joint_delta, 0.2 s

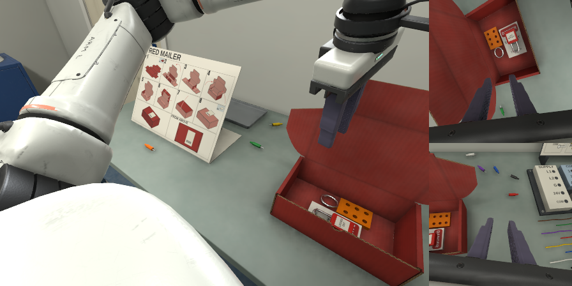R joints 113 39 -96 120 71 -83 83, 515 -128 184, 63 0 -78, 0 -100 0, 30. L joints 123 40 -96 101 104 -92 -29, 485 171 229, 27 0 -96, -96 0 -27, 36. Torso joints 360. Base. Head 52 38. Camera 123 68 442, 49 62 -62, 79 -62 0

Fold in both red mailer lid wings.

R500502500502499501500500 L500498500499500499501500 B500500558 E499500
